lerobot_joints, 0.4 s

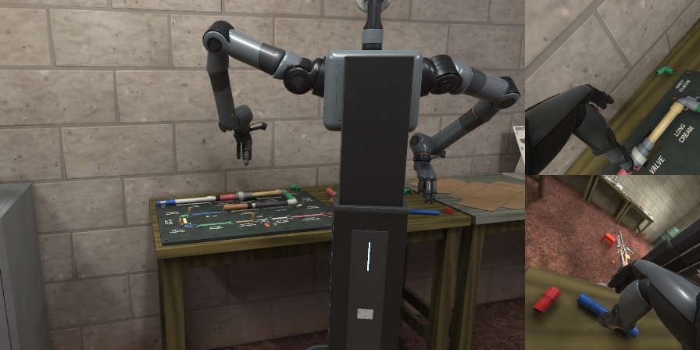R joints 47 71 -88 101 -83 79 35, 287 -266 73, -1 0 -100, -100 1 1, 50, tips 17 14 124, 27 80 124, 6 80 125, -13 40 67. L joints 21 120 -79 121 -31 -12 138, 386 452 181, 0 1 -100, -99 -13 0, 96, tips 17 13 122, 29 -106 123, 6 -107 125, -18 -107 121. Torso joints 784. Base. Camera -1421 163 543, 97 12 -23, 12 -99 0
{"right_j1.pos": 46.7, "right_j2.pos": 71.4, "right_j3.pos": -88.0, "right_j4.pos": 100.7, "right_j5.pos": -83.4, "right_j6.pos": 78.8, "right_j7.pos": 35.3, "right_grip.pos": 52, "right_thumb_x.pos": 16.6, "right_thumb_y.pos": 13.5, "right_thumb_z.pos": 123.9, "right_index_x.pos": 26.5, "right_index_y.pos": 79.7, "right_index_z.pos": 124.4, "right_middle_x.pos": 5.6, "right_middle_y.pos": 79.9, "right_middle_z.pos": 124.6, "right_ring_x.pos": -13.1, "right_ring_y.pos": 40.2, "right_ring_z.pos": 66.7, "left_j1.pos": 20.6, "left_j2.pos": 119.9, "left_j3.pos": -78.8, "left_j4.pos": 121.3, "left_j5.pos": -30.7, "left_j6.pos": -11.8, "left_j7.pos": 138.0, "left_grip.pos": 100, "left_thumb_x.pos": 16.9, "left_thumb_y.pos": 12.7, "left_thumb_z.pos": 122.0, "left_index_x.pos": 29.1, "left_index_y.pos": -106.0, "left_index_z.pos": 123.5, "left_middle_x.pos": 5.6, "left_middle_y.pos": -106.9, "left_middle_z.pos": 124.6, "left_ring_x.pos": -18.0, "left_ring_y.pos": -107.0, "left_ring_z.pos": 121.0, "t1.pos": 784.0, "forward.pos": 0.0, "left.pos": 0.0, "turn_left.pos": 0.0}

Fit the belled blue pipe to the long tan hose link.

{"right_j1.pos": 45.8, "right_j2.pos": 69.8, "right_j3.pos": -88.4, "right_j4.pos": 98.3, "right_j5.pos": -83.9, "right_j6.pos": 78.1, "right_j7.pos": 34.4, "right_grip.pos": 42, "right_thumb_x.pos": 16.6, "right_thumb_y.pos": 18.5, "right_thumb_z.pos": 123.9, "right_index_x.pos": 26.5, "right_index_y.pos": 74.7, "right_index_z.pos": 124.4, "right_middle_x.pos": 5.6, "right_middle_y.pos": 74.9, "right_middle_z.pos": 124.6, "right_ring_x.pos": -13.1, "right_ring_y.pos": 40.2, "right_ring_z.pos": 66.8, "left_j1.pos": 20.5, "left_j2.pos": 119.8, "left_j3.pos": -78.7, "left_j4.pos": 121.2, "left_j5.pos": -30.6, "left_j6.pos": -11.8, "left_j7.pos": 137.9, "left_grip.pos": 100, "left_thumb_x.pos": 16.9, "left_thumb_y.pos": 12.7, "left_thumb_z.pos": 122.0, "left_index_x.pos": 29.1, "left_index_y.pos": -106.0, "left_index_z.pos": 123.5, "left_middle_x.pos": 5.6, "left_middle_y.pos": -106.9, "left_middle_z.pos": 124.6, "left_ring_x.pos": -18.0, "left_ring_y.pos": -107.0, "left_ring_z.pos": 121.0, "t1.pos": 783.9, "forward.pos": 0.0, "left.pos": 0.0, "turn_left.pos": 0.1}
